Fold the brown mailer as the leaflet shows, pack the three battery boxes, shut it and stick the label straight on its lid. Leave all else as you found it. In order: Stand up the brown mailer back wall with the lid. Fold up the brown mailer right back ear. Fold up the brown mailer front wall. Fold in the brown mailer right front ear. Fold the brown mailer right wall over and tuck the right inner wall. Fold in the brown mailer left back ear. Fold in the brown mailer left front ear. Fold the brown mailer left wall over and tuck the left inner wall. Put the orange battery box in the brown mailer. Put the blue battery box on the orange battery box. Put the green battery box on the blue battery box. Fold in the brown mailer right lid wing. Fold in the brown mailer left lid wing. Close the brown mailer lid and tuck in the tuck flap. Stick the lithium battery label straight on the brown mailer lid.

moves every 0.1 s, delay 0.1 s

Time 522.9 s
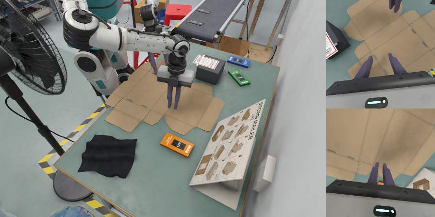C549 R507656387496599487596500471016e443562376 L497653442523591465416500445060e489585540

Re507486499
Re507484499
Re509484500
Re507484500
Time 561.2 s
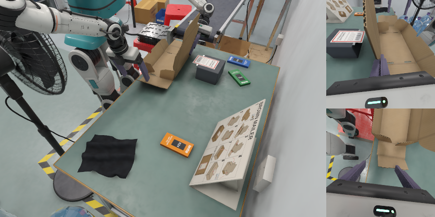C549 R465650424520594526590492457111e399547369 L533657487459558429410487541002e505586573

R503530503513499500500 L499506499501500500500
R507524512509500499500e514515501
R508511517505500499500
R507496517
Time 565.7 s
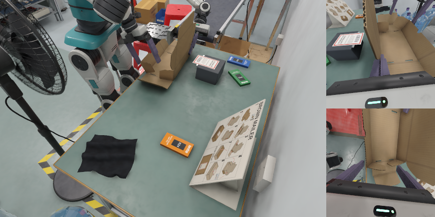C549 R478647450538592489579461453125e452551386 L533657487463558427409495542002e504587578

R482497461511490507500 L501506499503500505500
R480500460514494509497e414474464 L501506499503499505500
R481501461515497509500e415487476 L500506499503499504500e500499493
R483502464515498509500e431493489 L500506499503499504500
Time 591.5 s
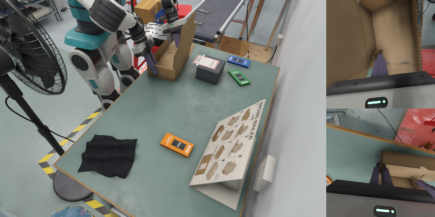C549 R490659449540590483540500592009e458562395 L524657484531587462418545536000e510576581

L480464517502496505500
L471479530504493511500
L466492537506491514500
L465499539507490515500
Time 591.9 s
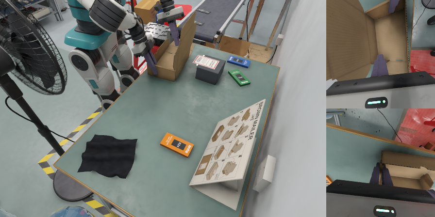C549 R490659449540590483540500592009e458562395 L514643492525591467412536531000e509571589

L464502539507490515500e494493519
L465504539507490515500
L474511537506491514500
L484520533505493511500
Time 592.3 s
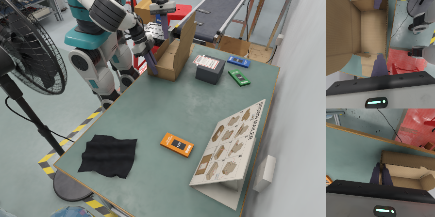C549 R490659449540590483540500592009e458562395 L499644508509597478403514519000e506568598

L496530524503496506500
L505535513
L517525501
L527512492
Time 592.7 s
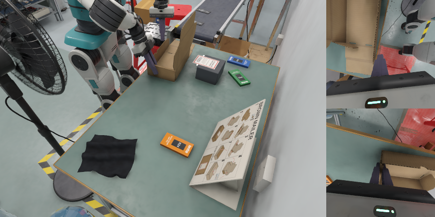C549 R490659449540590483540500592009e458562395 L499657517503598482401505514000e502571601

L529503483
L526500476
L518498469
L508499466e513504468
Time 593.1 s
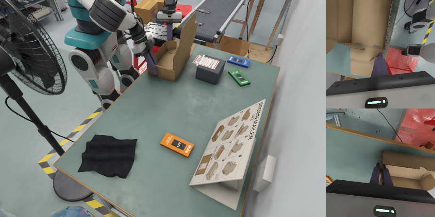C549 R490659449539590482541500591009e458562395 L510658509502598482401505515000e507572592

L495499467
L485500471
L479501478
L478501485
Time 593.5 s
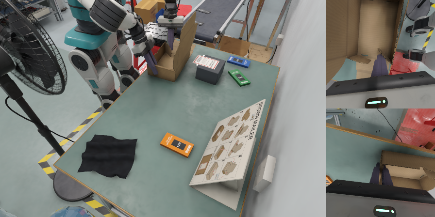C549 R490659449540590483540500592009e458562395 L507658496503598482401506514000e510576580

L485501492
L495497497
L502479499
L508462500500501500500
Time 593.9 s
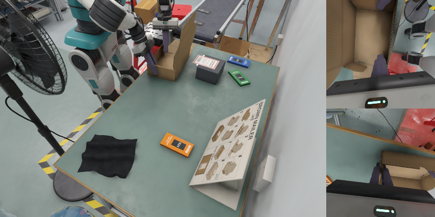C549 R490659449540590483540500592009e458562395 L502657493503598482401506514000e511575578

L518464509501504499500
L528476520503508499500
L535489528504511498500
L538497532504512498500
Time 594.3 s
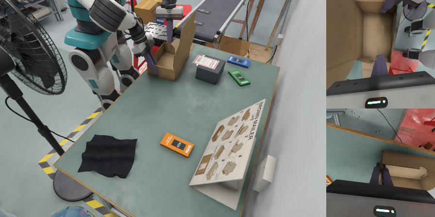C549 R490659449540590483540500592009e458562395 L511643498503599484403507523000e512567585

L536503535504511497500
L532508535505509497500
L526515535506506497500e495494515
L521521534506503497500e495497513
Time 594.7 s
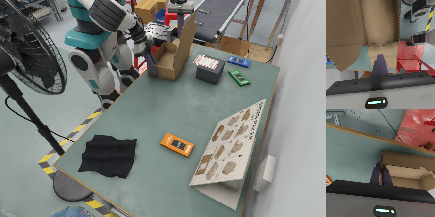C549 R490659449540590483540500592009e458562395 L525645513505599490408509538000e510563594

L516524534506501496500e494501511
L512526534507500497500
L512526533507499497500
L511524530506499497500
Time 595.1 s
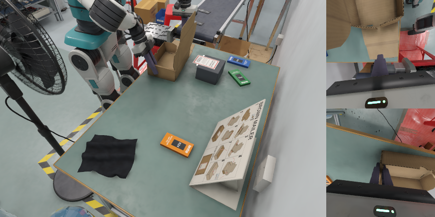C549 R490659449540590483540500592009e458562395 L532656528509600499409509540000e507564598

L507515519504499498500
hold
hold
L500500499
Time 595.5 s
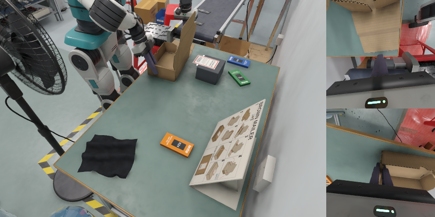C549 R490659449540590483540500592009e458562395 L534661535511599504409509539000e506565599

hold
hold
L500505499
L499510498
L498513497
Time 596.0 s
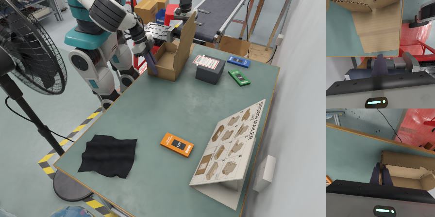C549 R490659449540590483540500592009e458562395 L534662535511599504409509539000e506566598

L498512497
L498507495
L497502491
L496501491
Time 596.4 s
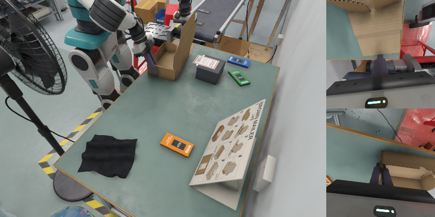C549 R490659449540590483540500592009e458562395 L534666534512599505408509539000e507568596

L496500492
L496498492
L496497491
L497495492
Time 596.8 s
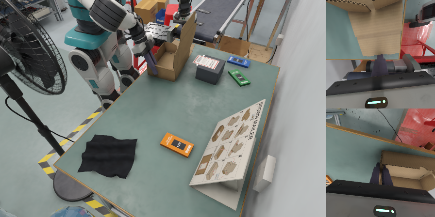C549 R490659449539590482540500592009e458562395 L533665533512599506408509539000e507568595

L496494492
L496494491
L496494491
hold
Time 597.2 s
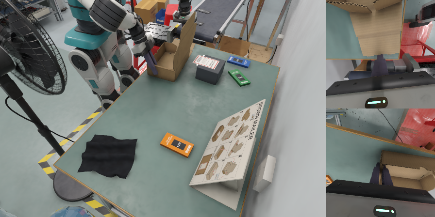C549 R490659448539590482540501592009e458562395 L533663533513599506408509539000e507567596

hold
hold
L495494491491502504500
L494488489484502508500
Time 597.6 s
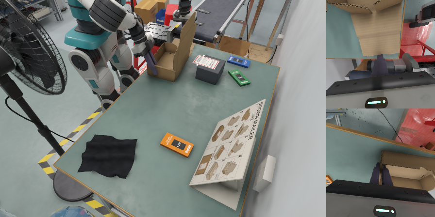C549 R490659448539590482540501592009e458562395 L533662533512599505408509539000e507566598

L492486486480503509500
L492489484480503509500
L491492483481502509500
L493494482482502508500
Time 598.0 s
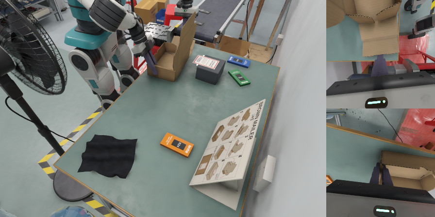C549 R490659448540590482540501592009e458562395 L531657529500598479409509540000e501563607

L496497475483502507500
L500501471485501506500e502507494
L501510476490501504500
L500518487
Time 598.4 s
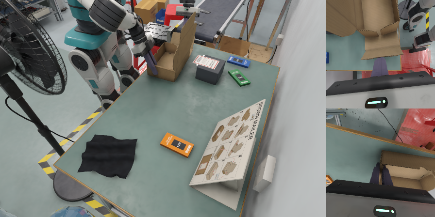C549 R490659448539590482540500591009e458562395 L530657519491590458409509539000e501566606

L498519492501500500500
L497515492502500499500
L499502497
L499487498501500499500
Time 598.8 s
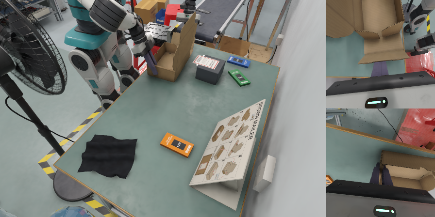C549 R490659448539590482540501591009e458562395 L530664516491591459409509540000e502569603

L499479495
L497478492501500500500
L495480489502500499500
L495482487503499499500
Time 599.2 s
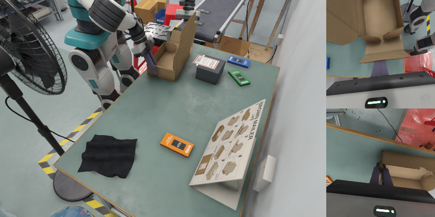C549 R490659448540590483540500592009e457562395 L529655514492591460409509540000e503566603

L496489491
hold
hold
hold
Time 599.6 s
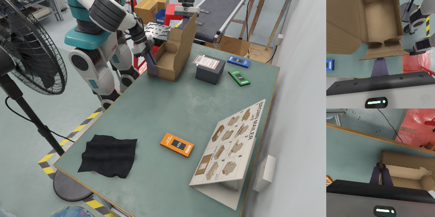C549 R490659448539590482540501592009e458562395 L528651511493592462408509539000e504565602

L497495492501500499500
L494490485503500498500e509495488
L492490482504500498500
L492492482505500498500
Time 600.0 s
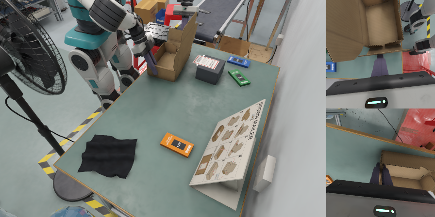C549 R490659448539590482540501592009e458562395 L525648506495594466409510539000e507564598

L492494482505500499500
L493495483504500499500
L496498490502499499500
hold
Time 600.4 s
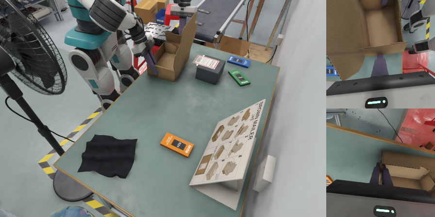C549 R490659448540590482540500592009e458562395 L523646500497596471409509539000e511564591

hold
L500499499500493501500
L500497499501484501500
L500496499501481501500
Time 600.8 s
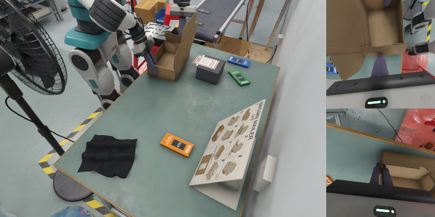C549 R490659448540590482540500592009e458562395 L523645500500596472405508529000e511564591

L500496499501481502500
L500496498502481502500
L499497498503481502500
L498497497503482503500
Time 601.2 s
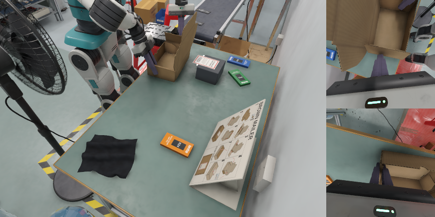C549 R490659448539590482540500592009e458562395 L522643499505597475400505500000e511565590

L497497497503482503500
L497497496502481502500e504500490
L496498496502481502500
L496499495503481502500
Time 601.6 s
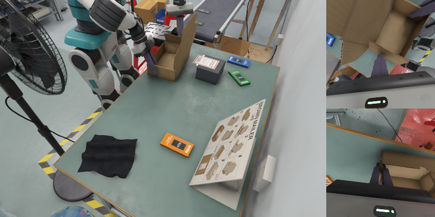C549 R490659448539590482540500592009e458562395 L521642498508598481404502472000e513566585

L496499494503481502510
L496500494502482502507
L495501494501482502519
L495502494501481501500
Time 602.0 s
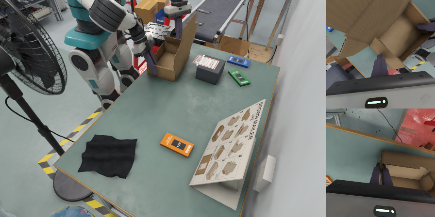C549 R490659448540590483540500592009e457562395 L519642496510599487415501447000e514568579

L495502494501481501540
L496503495501481501539
L497504497501481501540
L498505500501481500533
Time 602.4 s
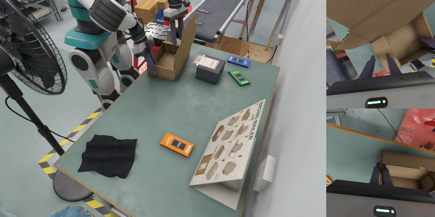C549 R490659448539590482540500592009e458562395 L518643494512599492434502424063e513571574

L500506502501481500500e499504494
L501506505501481500500
L502506507501483499500
L501505506501489499500
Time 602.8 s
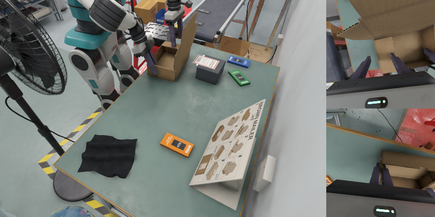C549 R490659448540590482540500592009e458562395 L517645496514599497458503410075e513573573

hold
hold
L501501500500500500495
hold
hold
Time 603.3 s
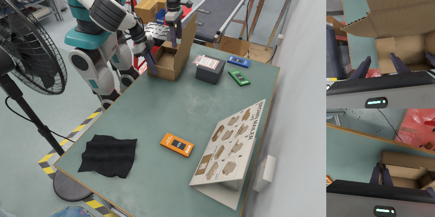C549 R490659448540590482540500592009e458562395 L517645496514599497461503408075e512574573

hold
L500502499
L499509497499501501500
L499515495497501501500
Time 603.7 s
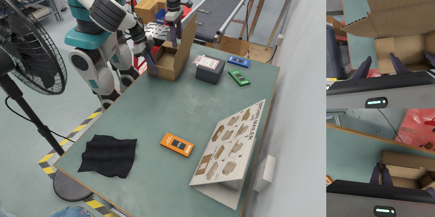C549 R490660448540590482540500592009e458562395 L517646496514599497461503408070e512575573

L499512497
L500505499
hold
L500501500500500501478
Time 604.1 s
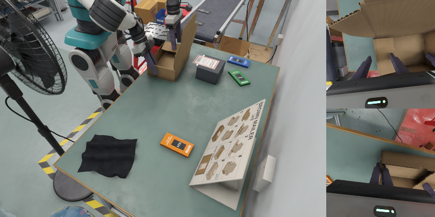C549 R490660448540590482540500592009e458562395 L517649495514599494460500408070e511576573

hold
hold
hold
hold
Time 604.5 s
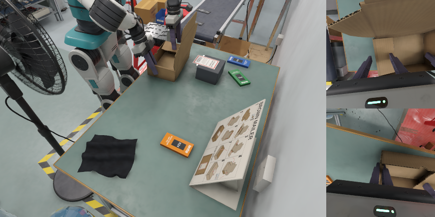C549 R490660449540590482540500592009e458562395 L517649495513599494460500408049e511576574

hold
L500502499500500500495
L499504495
L497508492500500500495
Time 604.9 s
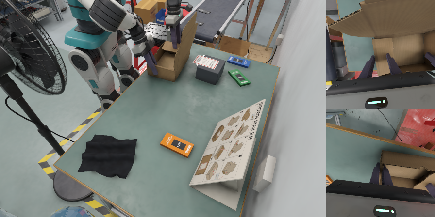C549 R490660449540590482540500592009e458562395 L517650494513599494460499408044e511576573

L498511495
L498515497499500500494
R500504501 L499518498
L499519498
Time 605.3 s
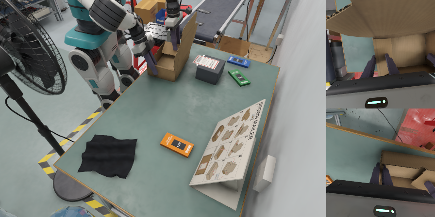C549 R490660448540590482540500592009e458562395 L517653494514599495461501408036e510578572

L499519500
L499518501
L501512503
L502507506500500500487
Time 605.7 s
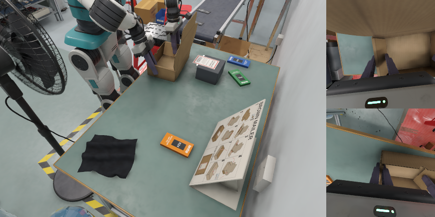C549 R490660448540590482540500592009e458562395 L517659494513599494460500408035e509580573

L503503506
L502501503500500500479
L502500502
L502499502500500500465
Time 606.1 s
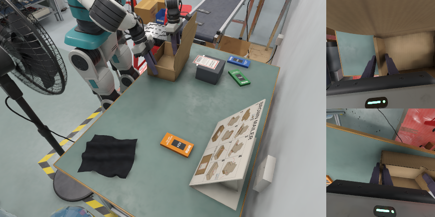C549 R490660449540590483540500592009e458562395 L517661496513599493460499408026e509580574

L502499503
L501499501502500499500
L500499500
L499498497
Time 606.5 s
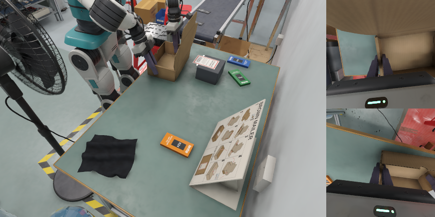C549 R490660449540590482540500592009e458562395 L518660497513599494461500408009e509580575

Le503497497
hold
hold
hold
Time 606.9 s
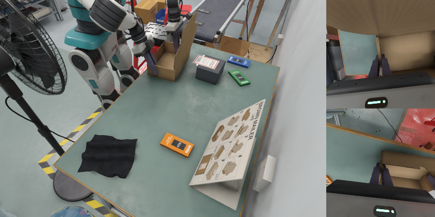C549 R490660449540590483540500592009e458562395 L518660497513599495460501408009e510579575

Re506495505
Re516483512
Re522476518
Re523475522
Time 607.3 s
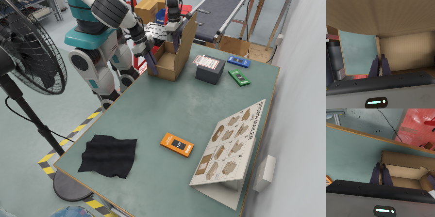C549 R490660449540590483540500592009e463555399 L518660497513599495460501408009e510579575

Re522476525
Re521475527
Re516482524
hold
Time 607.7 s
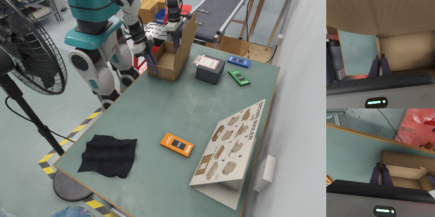C549 R490660449540590483540500592009e471544409 L518660497513599495460501408009e510579575

hold
hold
R499504500500500500517
hold
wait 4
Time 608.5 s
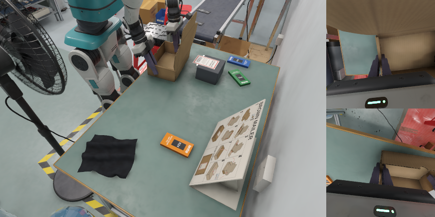C549 R490660449540590483540500592009e471544410 L518660497513599495460501408009e510579575

hold
hold
hold
hold
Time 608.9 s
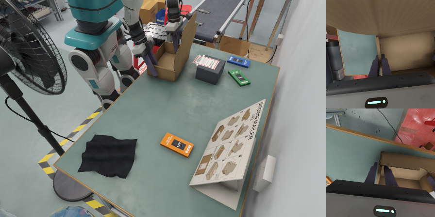C549 R490661449540590483540500592026e471545410 L518659497513599495460500408009e510579574

R498496501
R491481504e493497488
R486468506e487498479
R483463507e486498478
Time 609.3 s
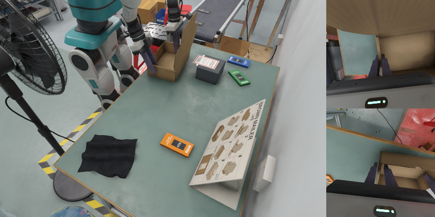C549 R486653450540590483540500592026e469544405 L518659497513599495460500408009e510579574

R487467506499500500474e490499486
R498481501495500502500e500497499
R505495497494500503500
R505500498496500502500
